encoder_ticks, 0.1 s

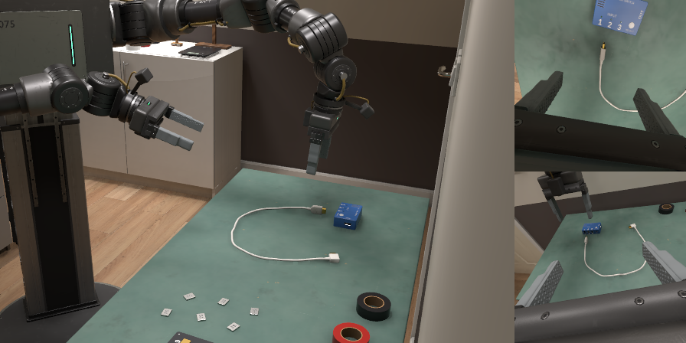R joints 75 -1 -83 98 -27 -42 -89, 515 250 1025, 47 80 -37, 86 -51 0, 110. L joints 108 41 -131 53 -79 33 -36, 582 522 951, -7 -8 -99, 71 -71 1, 98. Torso joints 703. Camera 1602 -129 1426, -83 41 -39, 43 90 3
2898,2033,1109,3168,1741,1565,1030,110,3281,2512,562,2649,1150,2424,1637,98,703

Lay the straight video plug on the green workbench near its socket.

2899,2032,1109,3167,1740,1565,1031,110,3331,2507,514,2688,1152,2455,1661,109,703
